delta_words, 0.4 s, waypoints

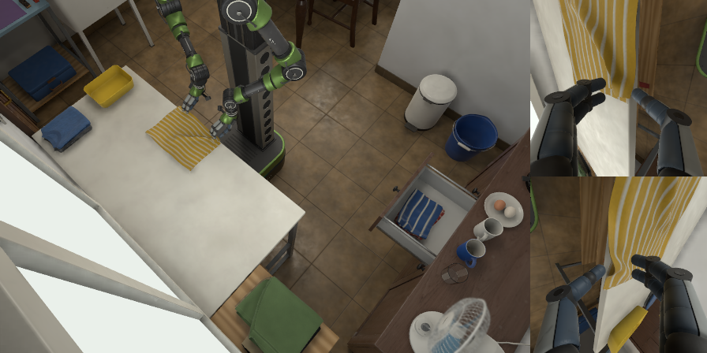R -451 1550 1117, -51 72 -47, -26 -66 -71, 36, tips 0 -27 146, 12 26 147, -12 26 147. L -288 1550 952, -57 71 -42, 57 71 42, 36, tips 0 27 146, 12 -26 146, -12 -26 147. Base. Camera 1827, -3 91 42, 100 3 0

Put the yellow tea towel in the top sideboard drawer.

R left 6 up 32 away 9 tipaway 0 open 9t500496500i500504500m500504500 L left 1 up 27 away 4 open 7t500504500i500496500m500496500 B500500500
